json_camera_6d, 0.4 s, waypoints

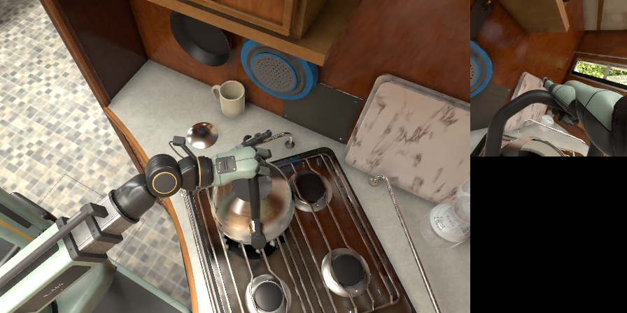R 68 19 827, 65 16 74, 74 -33 -58, 0, tips 63 96 79, 21 43 80, 5 35 58, -11 41 67. Camera 971, -3 -49 -87
{"arm": {"position": [0.068, 0.019, 0.827], "rotation": [-0.152, -0.932, 0.330, 0.742, -0.328, -0.584], "gripper": 0.000, "thumb": [0.063, 0.096, 0.079], "index": [0.021, 0.043, 0.080], "middle": [0.005, 0.035, 0.058], "ring": [-0.011, 0.041, 0.067]}}

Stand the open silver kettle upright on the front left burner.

{"arm": {"position": [0.048, 0.027, 0.837], "rotation": [-0.151, -0.928, 0.340, 0.750, -0.332, -0.572], "gripper": 0.000, "thumb": [0.064, 0.096, 0.080], "index": [0.021, 0.044, 0.077], "middle": [0.006, 0.036, 0.056], "ring": [-0.012, 0.043, 0.065]}}
